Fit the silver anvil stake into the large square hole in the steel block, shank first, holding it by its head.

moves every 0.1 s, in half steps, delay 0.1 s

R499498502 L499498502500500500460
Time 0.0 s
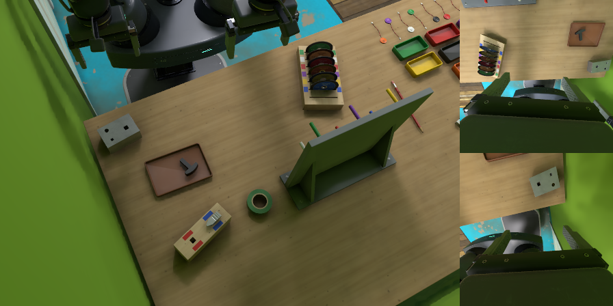C566 R442690390500600500406500467110e395617451 L523669385500600500406500467110e539617462

R496498512 L498502495497502501460
R492500525 L496508485496508500460
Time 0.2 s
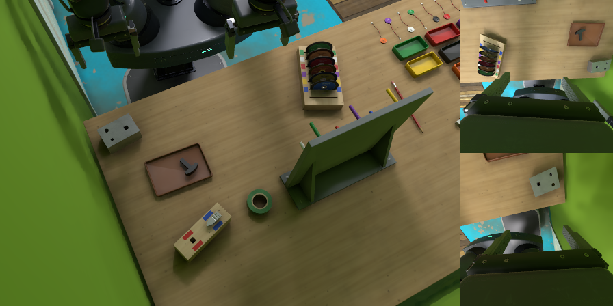C566 R442690390500600500406500467110e395617451 L523669385500600500405500467110e538617462

R486500540 L494514468493514501500
R480498553 L490522448487520503460
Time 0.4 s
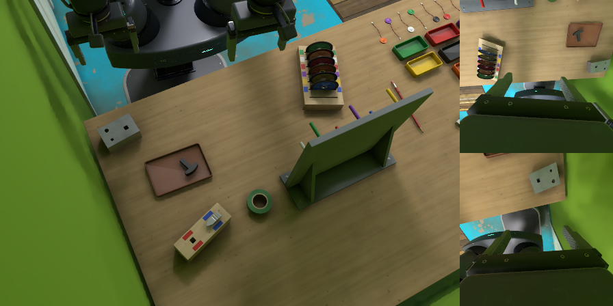C566 R441690393500600500406500467110e395617454 L523670383500600498404499471092e538617461

R479498559 L488530436485526504460
R479498559 L486532430482530504468
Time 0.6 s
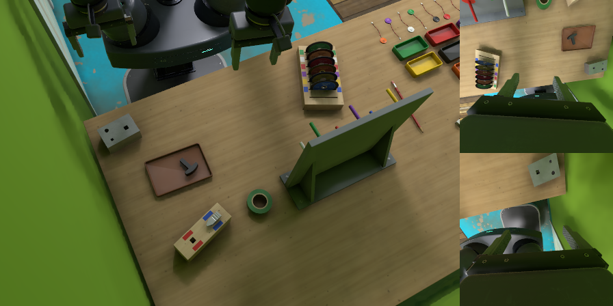C566 R439690400500600500406500467110e394618461 L521673376498600493402497480064e538618458

R483500547 L485532427480530503500
R489500535 L483532427480530503500
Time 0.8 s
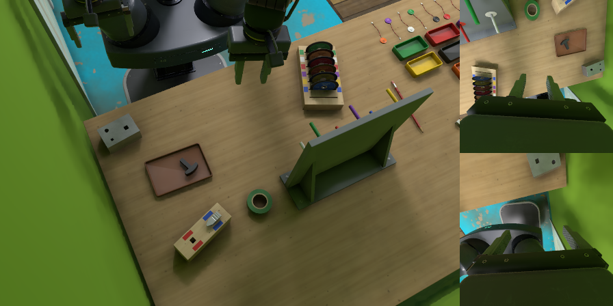C566 R437690405500600500406500467110e393620468 L520677368495599487401494491039e538620453

R494500521 L484534425482530504500
L484534425480532503500
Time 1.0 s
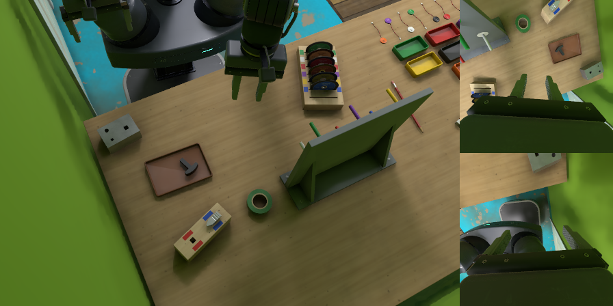C566 R436690409500600500406500467110e393621473 L518681360492598481400492503039e538622449

L485532427480530503500
L483530427480530503500
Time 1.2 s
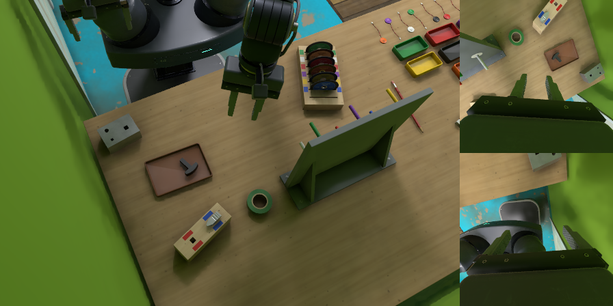C566 R435690409500600500406500467110e392622474 L516685351488596476402492516039e538625444

L483530427482530504500
L482532428482530504500
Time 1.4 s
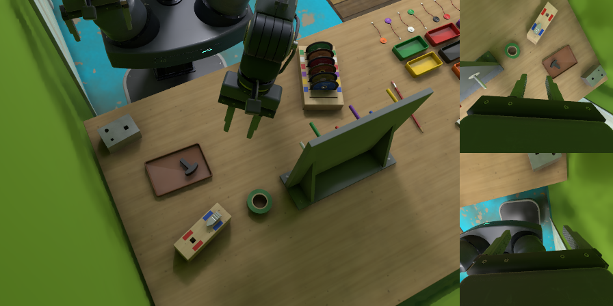C566 R435690409500600500406500467110e392621474 L514688343484594471404492527039e539628438

L482532428480530503500
L483532427480530503500
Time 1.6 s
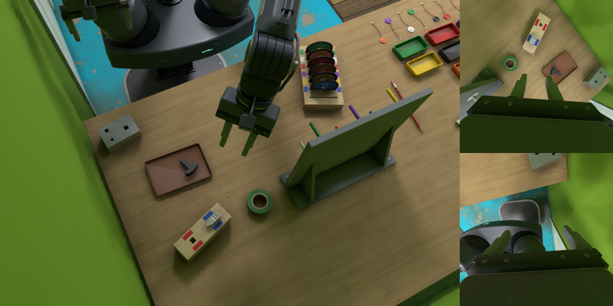C566 R435690409500600500406500467110e392621474 L512692335479592468408492538039e539632432

L482532428482530504500
L482536430482530504500
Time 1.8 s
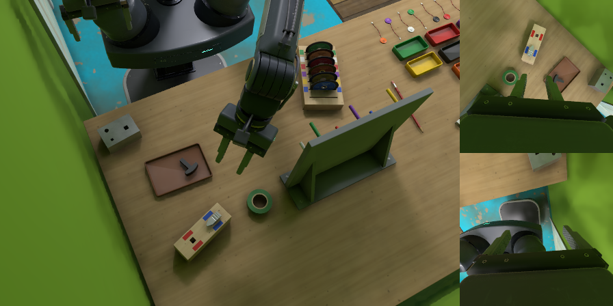C566 R435690409500600500406500467110e392622474 L510696327473590464413494549039e540638426

L482542430483528503500
L481548436483524503500
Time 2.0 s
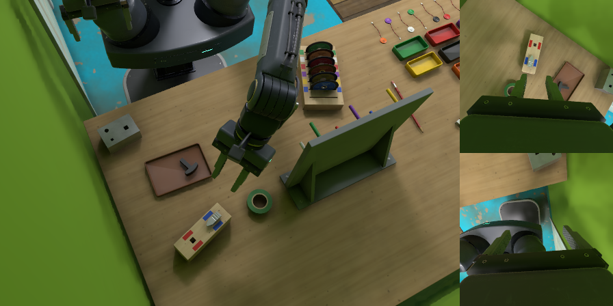C566 R435690409500600500406500467110e392622474 L508700319468587462420496559039e540645420

L481552448487518503500
L485554463492512503500
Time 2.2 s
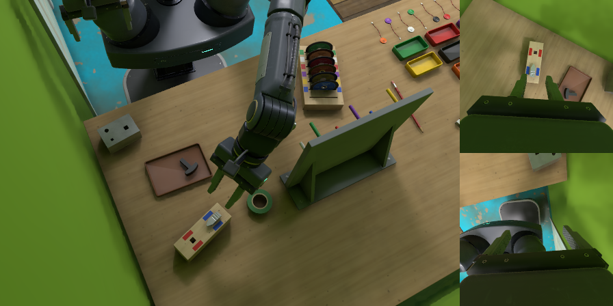C566 R435690409500600500406500467110e392622474 L505706312464584461425499566039e538652414

L488544478495506502500
L492530489
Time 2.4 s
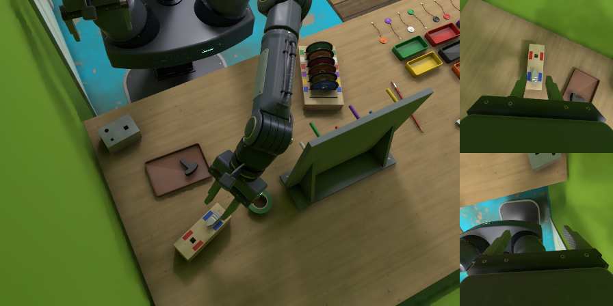C566 R435690409500600500406500467110e392622474 L504712309461583460428499569039e537659410

L495516497
L500504500498500499500
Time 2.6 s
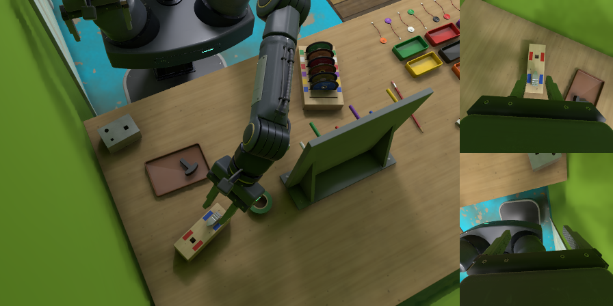C566 R435690409500600500406500467110e392622474 L503715307461583460428500569039e537662409

hold
L501498503
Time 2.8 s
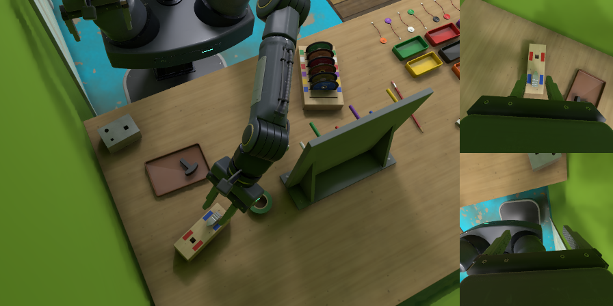C566 R435690409500600500406500467110e392622474 L503715307461583459428500569039e537662409

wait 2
R500498504
L500496504
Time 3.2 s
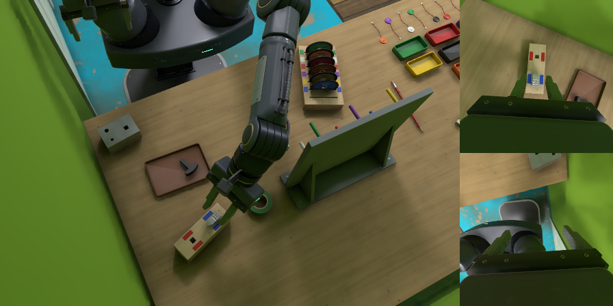C566 R435690409500600500406500467110e392622474 L503715307461583459428500569039e537662409

R500498504
hold
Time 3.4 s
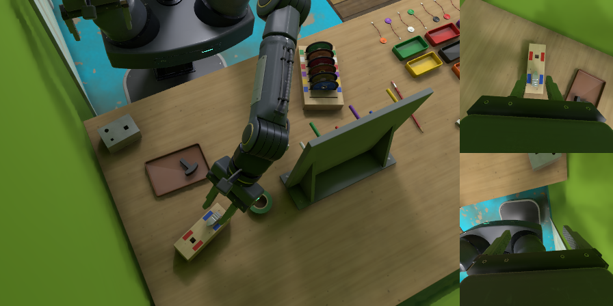C566 R435690409500600500406500467110e392622474 L503715308461583459428500569039e537661409

hold
L499500502
L498510499
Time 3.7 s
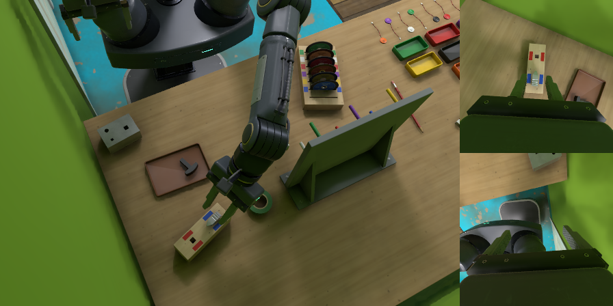C566 R435690409500600500406500467110e392622474 L503715308461583459428500569039e537661409

L496520498
L497528496
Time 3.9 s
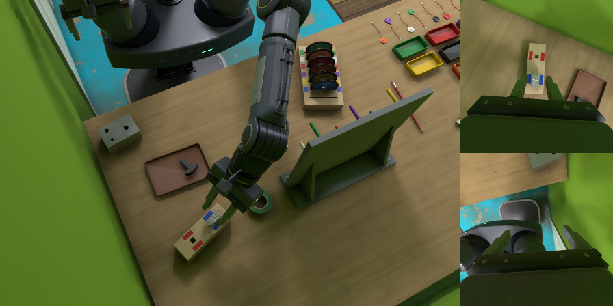C566 R435690409500600500406500467110e392622474 L503717307461583459428500569039e537662409

L496530496
L497526496
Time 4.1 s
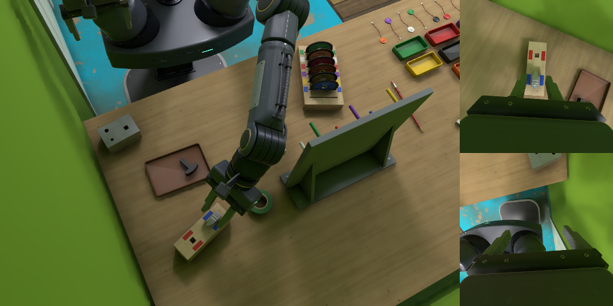C566 R435690409500600500406500467110e392622474 L502720307461583460428500569039e536663408

L498516499
L500508500
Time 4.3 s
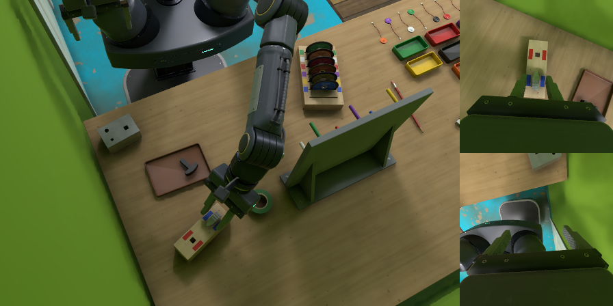C566 R435690409500600500406500467110e392622474 L502723306461583460428500569039e536665407

hold
hold
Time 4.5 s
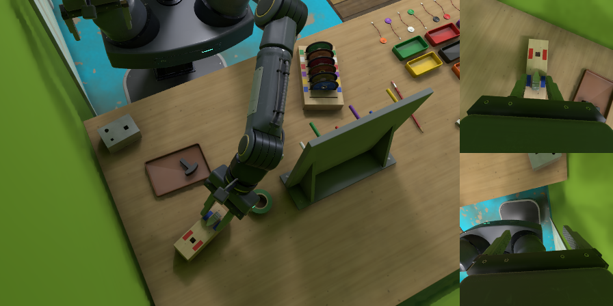C566 R435690409500600500406500467110e392622474 L502723306461583460428500569039e536666407

L501498503500500500461
hold
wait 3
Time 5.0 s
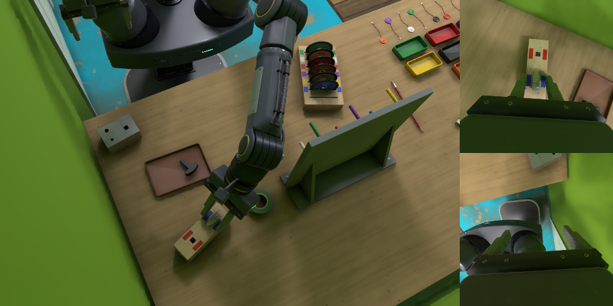C566 R435690409500600500406500467110e392622474 L502723306461583460428500569039e536666407

hold
hold
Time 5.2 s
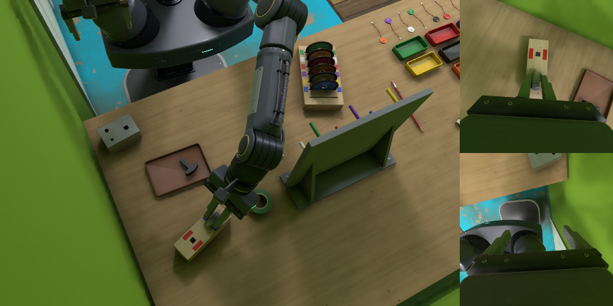C566 R435690409500600500406500467110e392622474 L502723306461583460428500569014e536666407

hold
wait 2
L499482502
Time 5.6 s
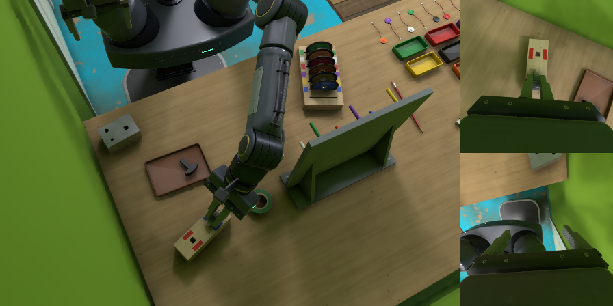C566 R435690409500600500406500467110e392622474 L502723306461583460428500569014e536666407

L499466502
L501452503
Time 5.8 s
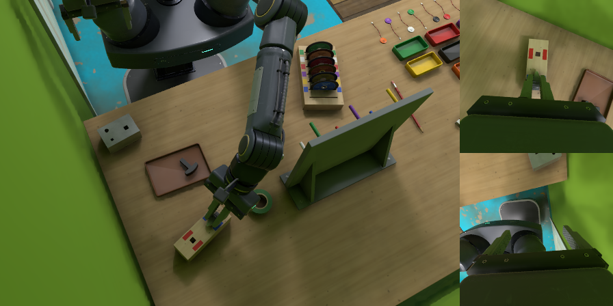C566 R435690409500600500406500467110e392622474 L502722306461583460428500569014e536666407

L500446504
L492442512500502500500
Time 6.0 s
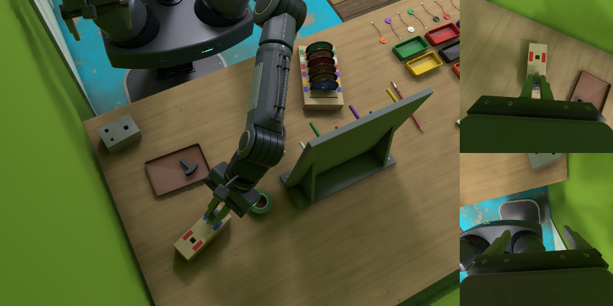C566 R435690409500600500406500467110e392622474 L502717306461583460428500569014e535664407

L479446523
L457464545500504500500
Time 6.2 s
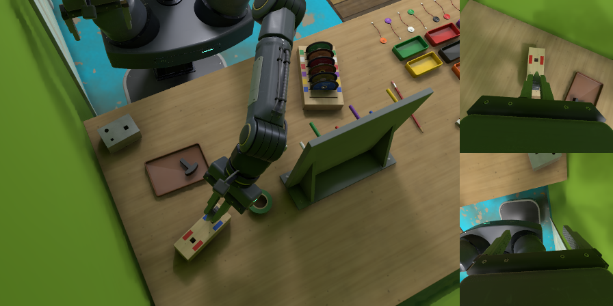C566 R435690409500600500406500467110e392622474 L501711307461583460428500570014e534662408

L437484567500508500500
L426496579500508500500
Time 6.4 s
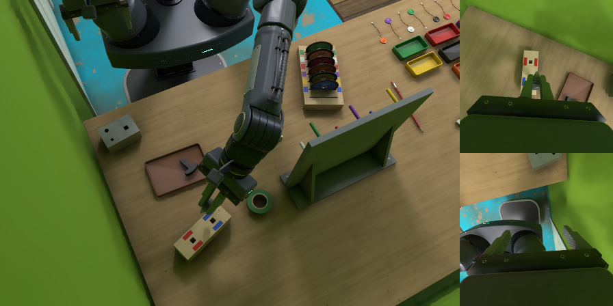C566 R435690409500600500406500467110e392622474 L497707311461583460429500571014e535656411

L424498580502508501500
L421500581502508501500
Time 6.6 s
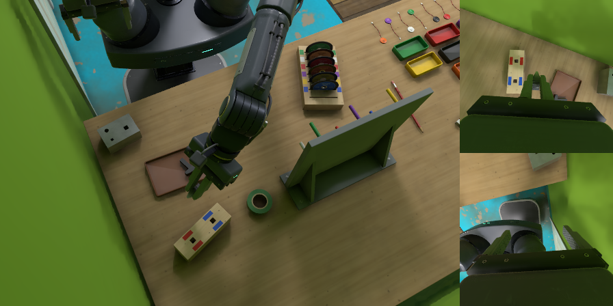C566 R435690409500600500406500467110e392622474 L489707319460583461431501573014e536648416

L423500582500508500500
L424500580500510500500
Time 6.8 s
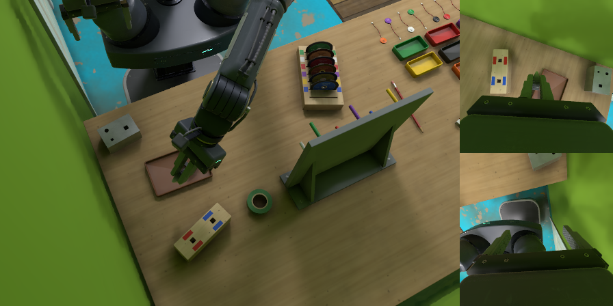C566 R435690409500600500406500467110e392622474 L481707328458583463433500575014e535643421

L425500578500510500500
L425500577500508500500
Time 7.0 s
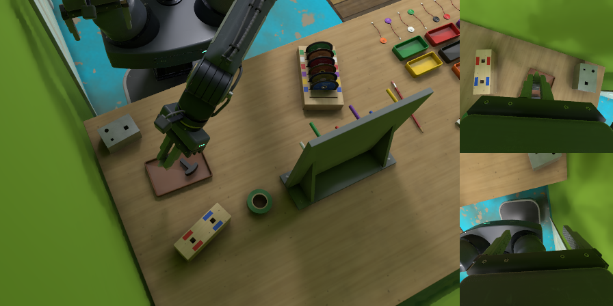C566 R435690409500600500406500467110e392622474 L472707337457583464436500577014e533638424

L426500579502508501500
L431502575502508501500
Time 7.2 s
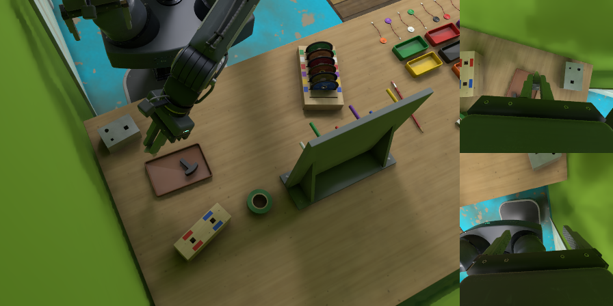C566 R435690409500600500406500467110e392622474 L464708346456583465438501579014e531634428

L433508571499508502500
L443516561
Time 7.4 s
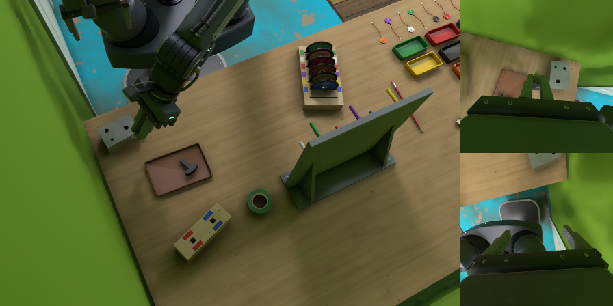C566 R435690409500600500406500467110e392622474 L456708354455583467441500581014e528632430

L455522549500504500500
L470522532
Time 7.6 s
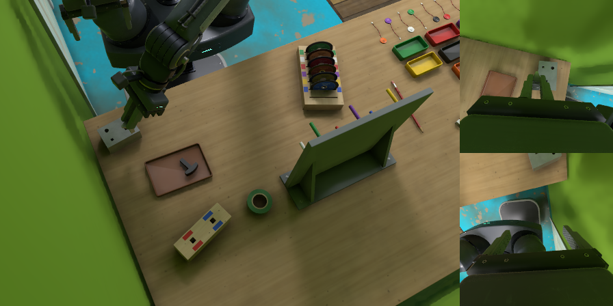C566 R435690409500600500406500467110e392622474 L450710361454583467442500582014e525630432

L484518519
R501498503 L493510510
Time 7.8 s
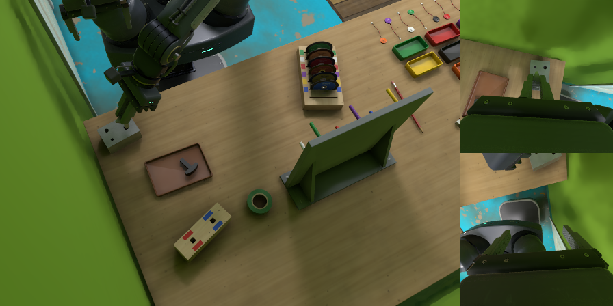C566 R435690409500600500406500467110e392622474 L446713364454583468443500582014e523629433

hold
hold
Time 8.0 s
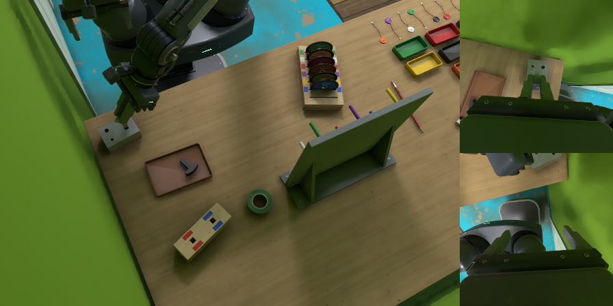C566 R435690409500600500406500467110e392622474 L445714365454583468443500582014e522629432

hold
L502498501
L502500501
L502502501
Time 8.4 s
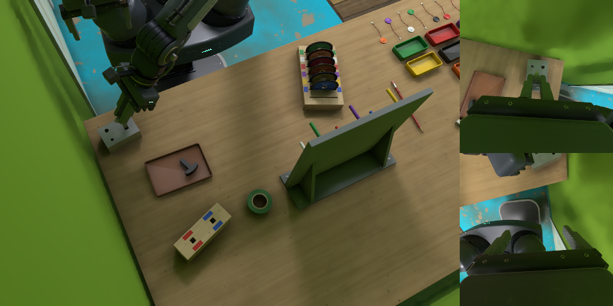C566 R435690409500600500406500467110e392622474 L445714365454583468443500582014e522629432

L502504501
L501506503
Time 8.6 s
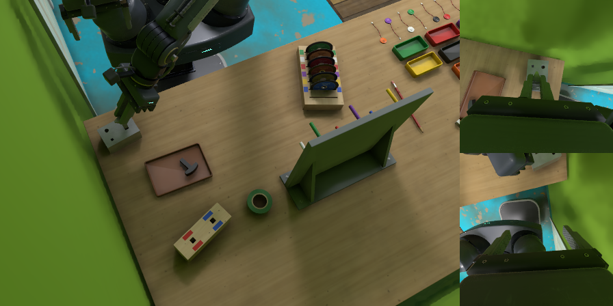C566 R435690409500600500406500467110e392622474 L445715365454583468443500582014e522630432

L501506503
L501508503
